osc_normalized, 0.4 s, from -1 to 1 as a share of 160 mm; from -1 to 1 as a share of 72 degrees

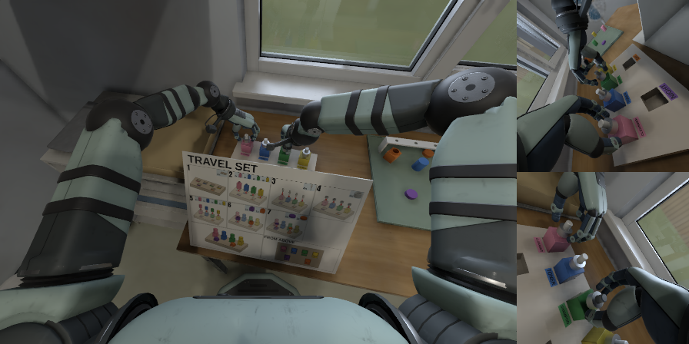R 574 -95 853, 1 -1 -100, 100 8 0, 33, tips 12 16 104, 20 63 105, 5 62 105, -9 34 54. L 614 44 852, 0 0 -100, -9 100 0, 34, tips 13 -16 104, 20 -63 105, 5 -63 105, -8 -34 54. Base. Head 0 57. Camera 125 0 1398, 54 0 -84, 0 -100 0

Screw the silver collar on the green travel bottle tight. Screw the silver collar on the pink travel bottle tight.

[0.002, 0.001, -0.005, 0.000, 0.002, 0.238, 0.13, 0.005, 0.000, 0.006, 0.000, 0.000, 0.000, 0.000, 0.000, 0.000, 0.000, 0.000, 0.000, -0.008, -0.005, -0.002, 0.000, 0.002, 0.238, 0.15, 0.000, 0.000, 0.000, 0.000, 0.000, 0.000, 0.000, 0.000, 0.000, 0.000, 0.001, 0.006, 0.000, 0.000, 0.000, 0.000, 0.000]
